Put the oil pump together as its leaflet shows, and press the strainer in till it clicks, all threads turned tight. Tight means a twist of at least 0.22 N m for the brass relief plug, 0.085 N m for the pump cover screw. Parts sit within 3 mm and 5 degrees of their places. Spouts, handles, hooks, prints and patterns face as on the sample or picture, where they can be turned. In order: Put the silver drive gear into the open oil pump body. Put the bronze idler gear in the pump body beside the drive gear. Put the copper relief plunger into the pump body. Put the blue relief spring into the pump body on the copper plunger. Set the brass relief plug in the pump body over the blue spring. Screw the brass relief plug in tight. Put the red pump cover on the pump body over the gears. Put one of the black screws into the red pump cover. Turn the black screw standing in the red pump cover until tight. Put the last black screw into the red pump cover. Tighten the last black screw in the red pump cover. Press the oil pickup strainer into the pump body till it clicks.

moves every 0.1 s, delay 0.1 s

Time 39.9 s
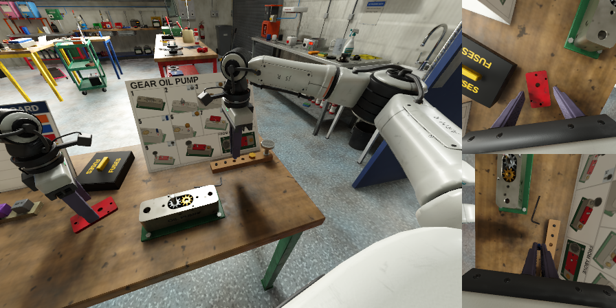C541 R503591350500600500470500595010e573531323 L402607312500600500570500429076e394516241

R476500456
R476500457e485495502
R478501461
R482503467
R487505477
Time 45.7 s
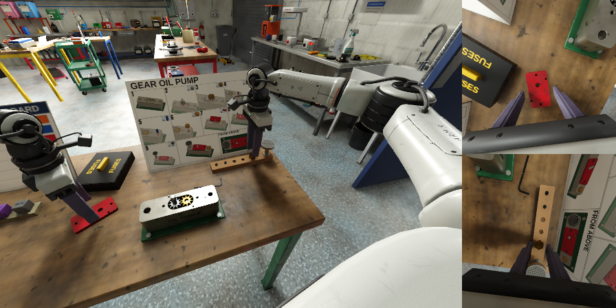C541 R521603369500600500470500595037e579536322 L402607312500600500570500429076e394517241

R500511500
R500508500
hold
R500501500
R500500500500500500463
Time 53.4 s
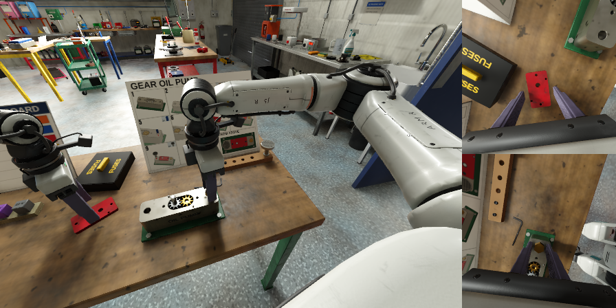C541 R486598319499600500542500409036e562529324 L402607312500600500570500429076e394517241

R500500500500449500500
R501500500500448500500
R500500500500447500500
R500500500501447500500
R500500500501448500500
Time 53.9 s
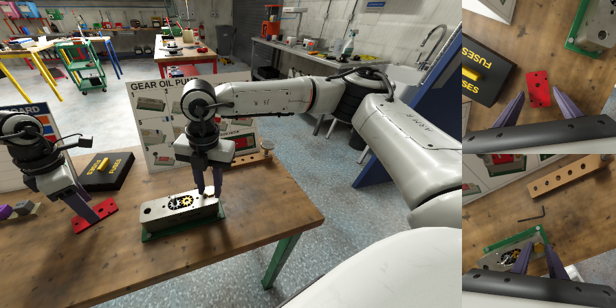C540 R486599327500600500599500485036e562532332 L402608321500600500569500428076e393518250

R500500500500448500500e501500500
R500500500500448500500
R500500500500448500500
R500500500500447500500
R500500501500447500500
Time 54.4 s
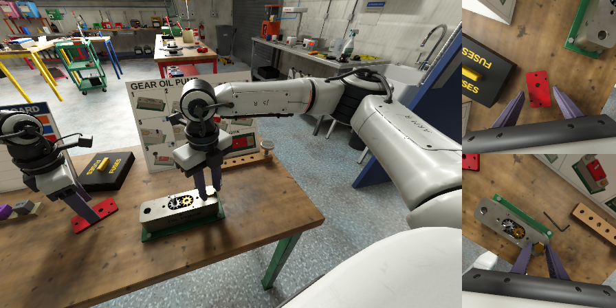C540 R486599327500600500566500575036e561532332 L402608321500600500569500428076e393517250

R500500500500448500500
R500500500500448500500e501500500
R500500500500448500500
R500500500500448500500
R500500500500448500500
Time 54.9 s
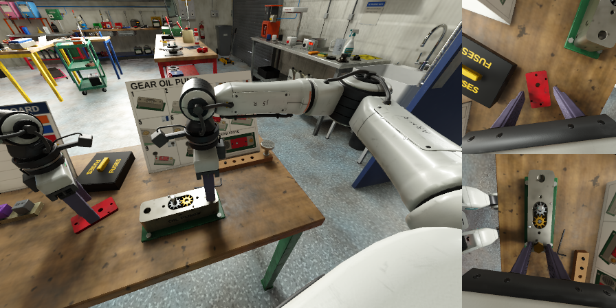C541 R486598319500600500471500596036e561532325 L402607312500600500570500429076e394517241

R500500500500447500500
R500500500500447500500
R500500500500448500500e501499500
R500500500500448500500
R500500500500448500500
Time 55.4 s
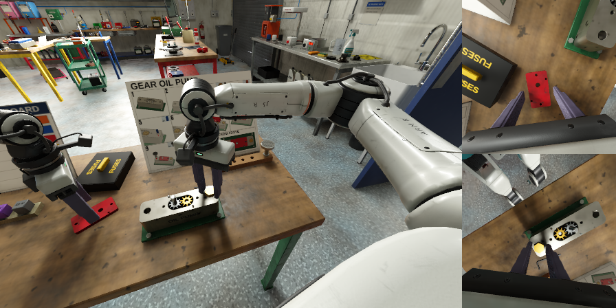C541 R486598319500600500403500526036e561534325 L402607312500600500570500429076e394517241

R500500500500448500500
R500500500500448500500
R500500500500447500500
R500500500500451500500
R500500500500470500500e501499500
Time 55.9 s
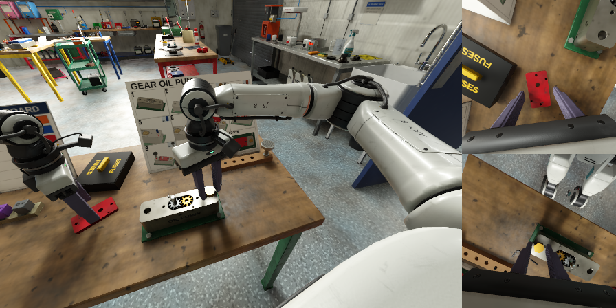C541 R486598319500600500426500433036e561535325 L402607312500600500570500429076e394517241

hold
hold
R500500500500500500464
hold
hold
hold
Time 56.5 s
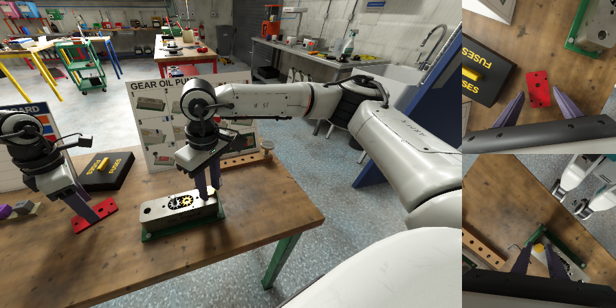C541 R486598319500600500439500421028e561535325 L402607312500600500570500429076e394517241

R500500500500504500500
R500500500500523500500
R500501500500542500500
R500501500500550500500
R500501500500552500500e501497500
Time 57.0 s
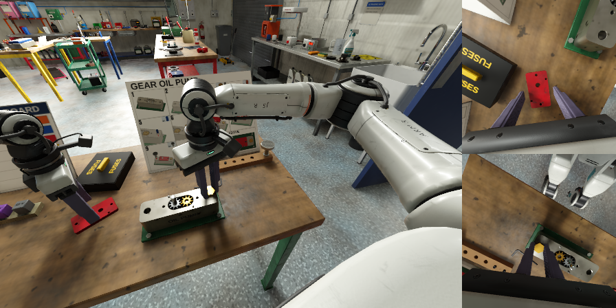C541 R486598319500600500416500446023e561535325 L402607312500600500570500429076e394517241

R500501500500553500500
R500501500500553500500
R500501500499552500500
R500501500499552500500e501498500
R500501500500552500500
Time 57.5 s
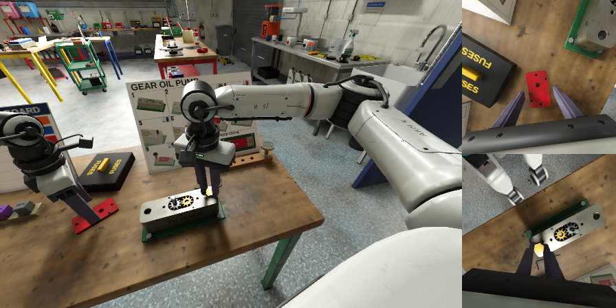C540 R486599327500600500410500543023e562535332 L402609321500600500569500428076e393518250

R500501500500552500500
R500501500499553500500
R500501500499553500500e500497499
R500501500499552500500
R500501500499552500500
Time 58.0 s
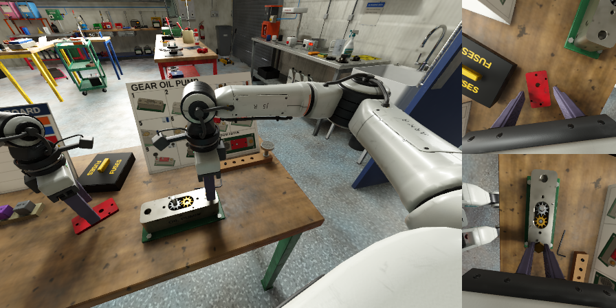C540 R486599327500600500488500599023e561534332 L402609321500600500569500428076e393518250

R500501500500552500500
R499501500500552500500
R499501501499553500500
R500501501500553501500
R500501501500552501500e502497500
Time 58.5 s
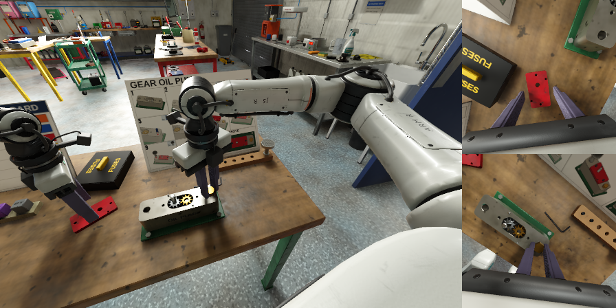C541 R486597319500600500576500565023e561531325 L402606312500600500570500429076e394516241

R500501501500552500500
R500501501500553500500
R500501501500553500500
R500501501500552500500e500495499
R500501501500552500500
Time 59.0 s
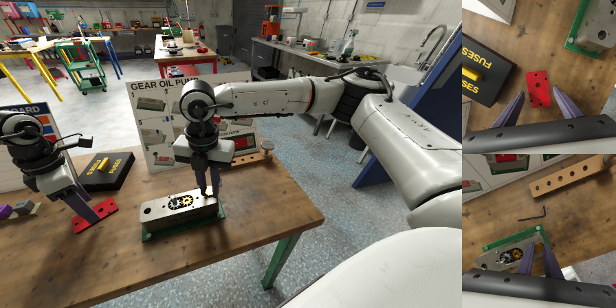C540 R486599327500600500595500469023e561532332 L402608321500600500569500428076e393518250

R500501501500552500500
R500501501500549500513
R500501501500531500500
R500501501500511500500
hold
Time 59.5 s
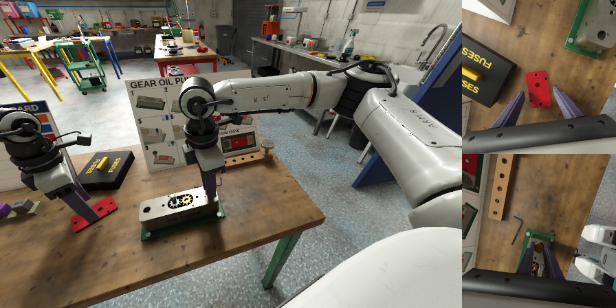C541 R486597319500600500539500408023e561528324 L402606312500600500570500429076e394516241

hold
hold
R500499499
hold
hold
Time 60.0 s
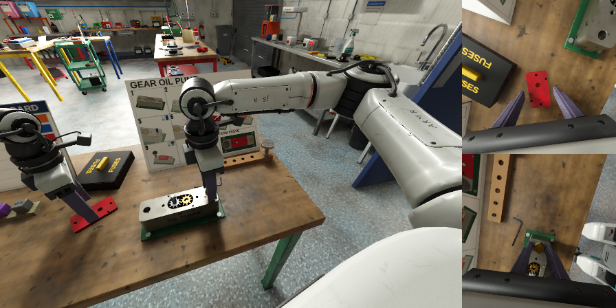C541 R486597319500600500538500407036e561528324 L402606312500600500570500429076e394516241

hold
R500500500500478500500
R500500500500455500500
R500500500500448500500
R500500500500448501500
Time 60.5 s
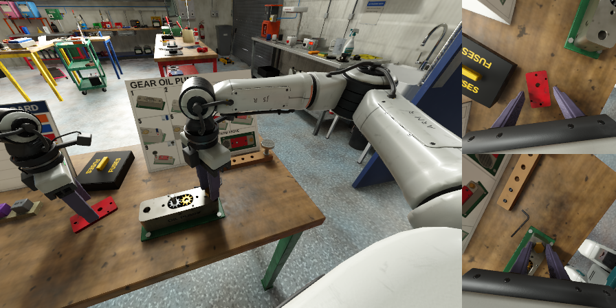C541 R486597319500600500573500432036e561529324 L402606312500600500570500429076e394516241

R500500500500448501500e500499500
R501500500500448500500
R500500500501448500500
R500501500500447500500
R500500500500447500500
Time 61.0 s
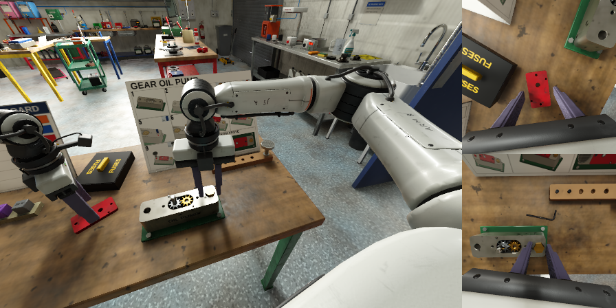C541 R486598319500600500597500525036e561531325 L402607312500600500570500429076e394517241

R500500500500448500500
R500500500500448500500
R500500500500448501500
R500500500500448501500e501500500
R500500500500448500500
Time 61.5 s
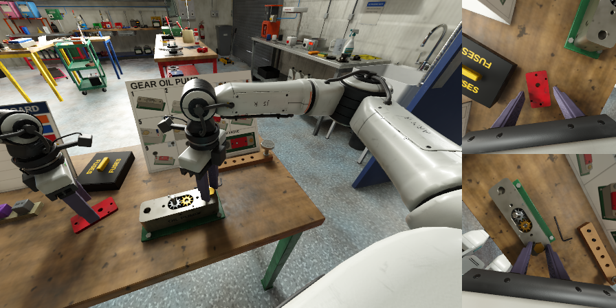C541 R486598319500600500530500595036e561533325 L402607312500600500570500429076e394517241

R500500500500447500500
R500501500500447500500
R500500500500448500500
R500499500500448500500
R500500500500448500500e501499500
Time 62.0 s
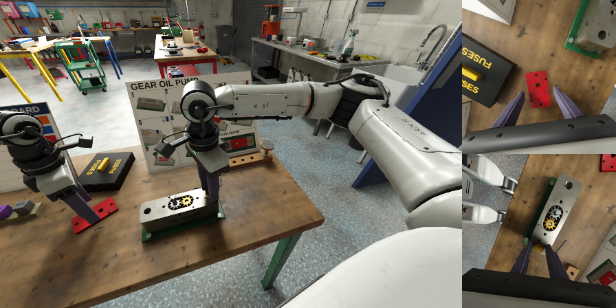C540 R486599327500600500436500577036e561535332 L402608321500600500569500428076e393518250

R500501500500448500500
R500500500500448500500
R500500500500447500500
R500500500500447500500
R500500500500448501500
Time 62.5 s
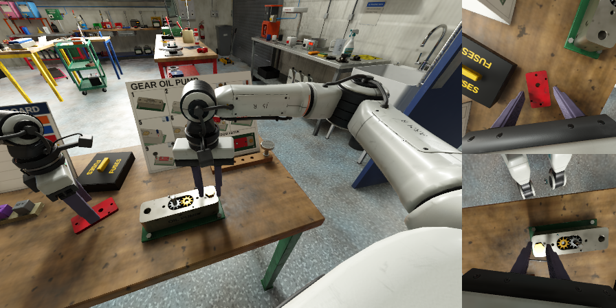C540 R487599327500600500401500487036e561535332 L402608321500600500569500428076e393517250

R500500500500448501500
R500500500501451500500e500499500
R500500500501470500500
R499500500500490500500
hold
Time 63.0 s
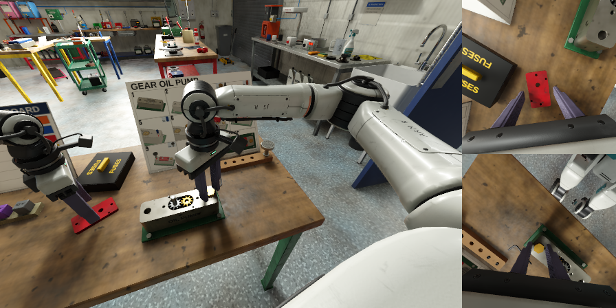C540 R486599327499600500438500422036e562536332 L402608321500600500569500428076e393517250

R500500500500500500464
hold
hold
hold
hold
hold
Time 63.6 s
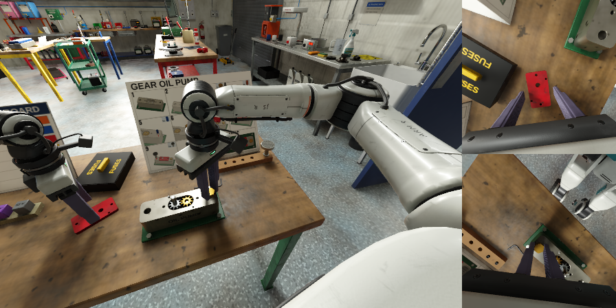C540 R486599327499600500438500422023e562536332 L402608321500600500569500428076e393517250

R500500500500504500500
R500500500500523500500
R500500500500542500500
R500500500500551500500
R500500500499552500500e500497500
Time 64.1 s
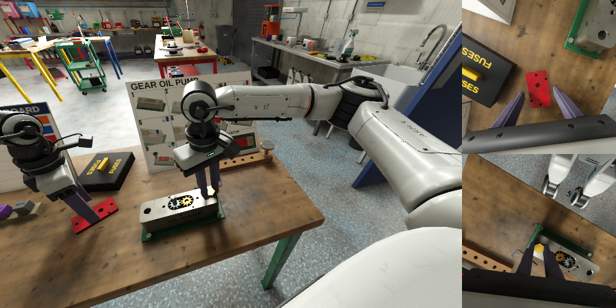C540 R486599327499600500415500447023e562536332 L402608321500600500569500428076e393517250

R500500500499552500500
R500500500500553500500
R500500500499553500500
R500500500499552500500e500496499
R500500500499552500500
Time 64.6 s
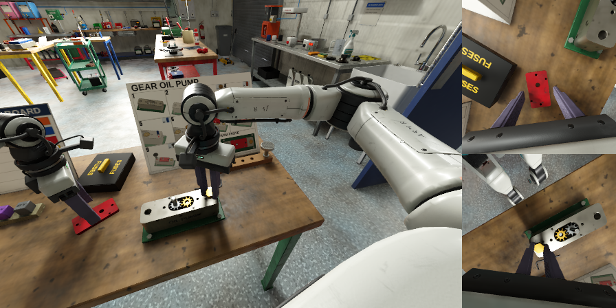C540 R486600327500600500410500543023e562536332 L402610321500600500569500428076e393518250

R500500500500552500500
R500500500500553500500
R500500500499553500500
R500500500500552500500
R500500500500552500500
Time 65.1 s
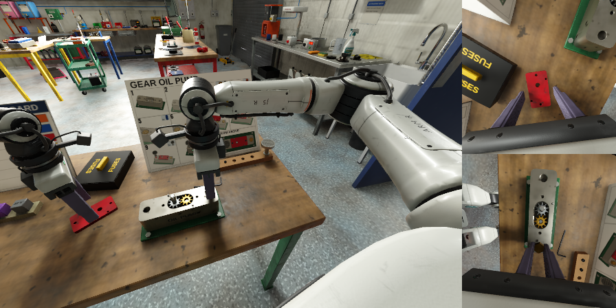C541 R486597319500600500487500599023e561532325 L402606312500600500570500429076e394516240

R500500500499553500500
R500500500500553500500
R500500500500552500500e501495500
R500500500500552501500
R500500500500552500500
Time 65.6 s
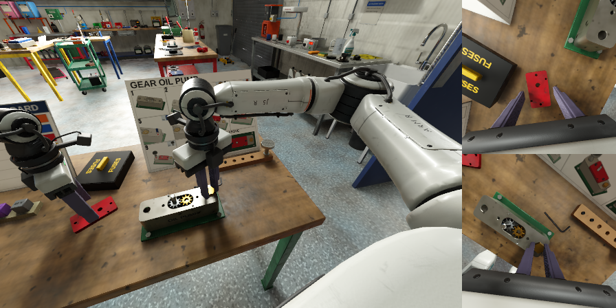C541 R486597319500600500577500564023e561531325 L402606312500600500570500429076e394516241

R500500500500552500500
R500500500500553501500
R500500500500553500500
R500500500500552500500e500494499
R500500500500552501500
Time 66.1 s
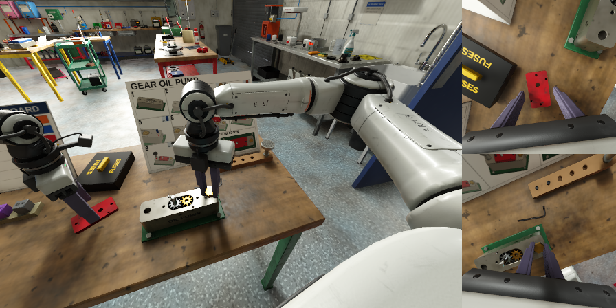C541 R486598319500600500595500469023e561531325 L402607312500600500570500429076e394517241

R500500500500553500500
R500500500500549500513
R500500500500530500500
R500500500500511500500
hold
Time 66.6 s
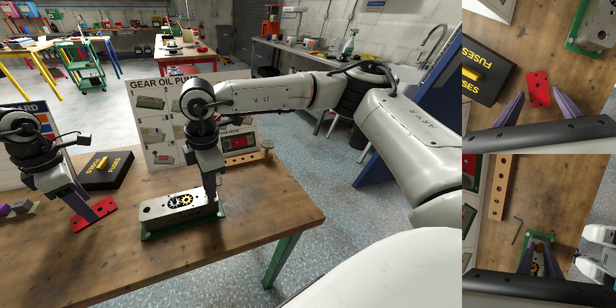C541 R486597319500600500539500408029e561528324 L402606312500600500570500429076e394516241

hold
hold
hold
R500500500500478500500
R500500500500455500500
R500500501500448500500
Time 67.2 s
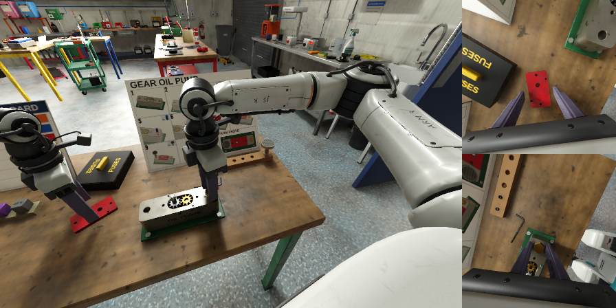C541 R486597319500600500557500418036e561529324 L402606312500600500570500429076e394516241

R500500500500448500500
R500500500500448500500e500499500
R500500500500448500500
R500500500500448500500
R500500500500447500500
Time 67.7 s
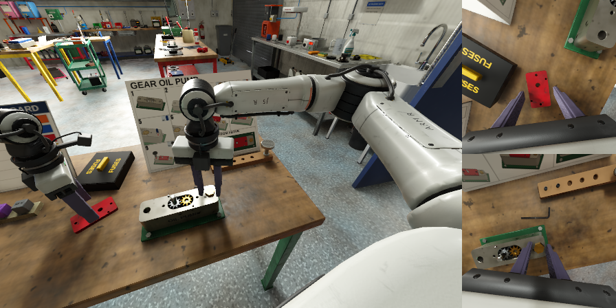C541 R486598319500600500600500504036e561530325 L402607312500600500570500429076e394516241

R500500500500447501500
R500500500500448501500
R500500500500448500500
R500500500500448500500e499499500
R500500500500448500500
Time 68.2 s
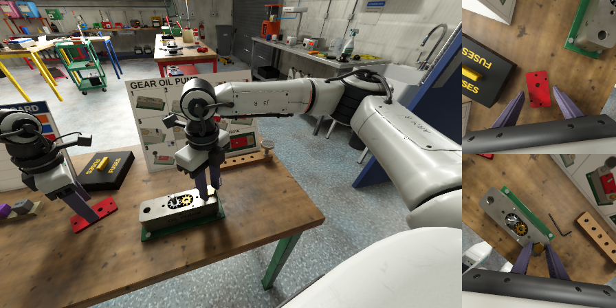C541 R486598319500600500550500587036e561532325 L402607312500600500570500429076e394516241

R500500500500447500500
R500500500500447500500
R500500500500448500500
R500500500500448500500
R500500500500448500500e501498500
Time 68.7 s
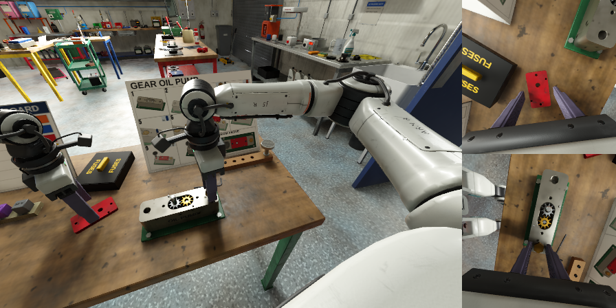C541 R486598319500600500453500588036e561533325 L402607312500600500570500429076e394517241

R500500500500448500500
R500500500500448500500
R500501500500447500500
R500500500500447500500
R500500500500448500500
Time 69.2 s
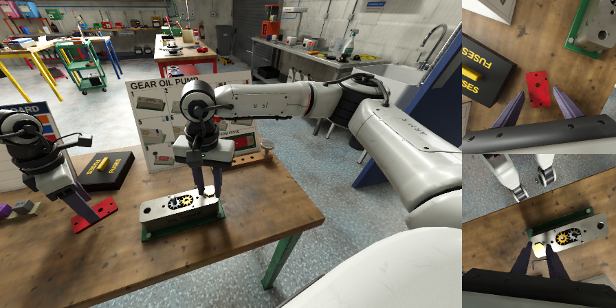C541 R486598319500600500400500507036e561534325 L402607312500600500570500429076e394517241

R500500500500448500500
R500500500500448500500
R500500500500451500500e501499500
R500500500500470500500
R500500500500490500500
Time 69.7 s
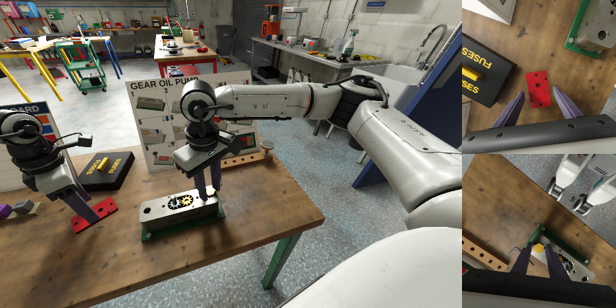C541 R486598319500600500435500424036e561535325 L402607312500600500570500429076e394517241

R500500500
R500500500500500500464
hold
hold
hold
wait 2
